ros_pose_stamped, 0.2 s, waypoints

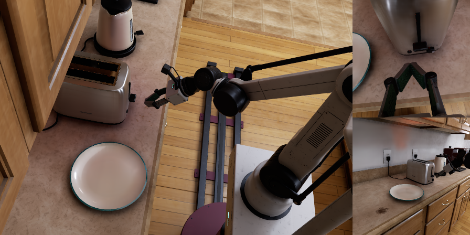R 510 -192 105, 71 2 -71, 4 -100 0, 0. Camera 466 615 1130, -5 -60 -80, -98 -13 16
pose: {position: {x: 0.5095, y: -0.1918, z: 0.1047}, orientation: {x: -0.924, y: -0.017, z: -0.382, w: 0.007}}
gripper: {position: 0.0000}

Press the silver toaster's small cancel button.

pose: {position: {x: 0.5243, y: -0.1900, z: 0.0757}, orientation: {x: -0.924, y: -0.017, z: -0.382, w: 0.006}}
